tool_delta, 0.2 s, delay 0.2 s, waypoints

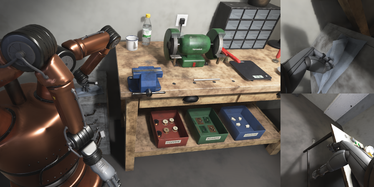R -77 685 328, 0 100 0, 80 0 -59, 81, tips 13 -10 103, 18 89 104, 3 90 105, -11 90 102. L -324 824 1024, 0 100 0, 18 0 -98, 0, tips 14 -30 105, 18 -44 106, 3 -43 106, -11 -38 102. Camera 1472, 4 63 78, 100 -6 0

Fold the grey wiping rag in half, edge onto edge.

R500500500 L499499496500500541499t500489496i499506498m500503498r500499500
